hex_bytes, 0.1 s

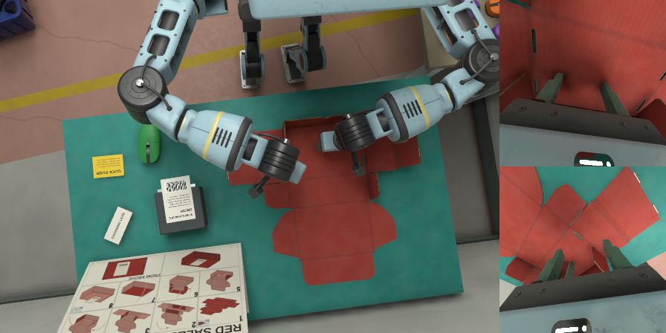R 92 966 63, 12 99 1, -87 10 47, 74. L 249 1054 128, 0 100 -1, -99 0 -10, 71. Base. Camera 1869, 1 100 7, 100 -1 0

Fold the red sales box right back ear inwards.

87F7E581F7FB7F371254A8008008008008008005C2800800800
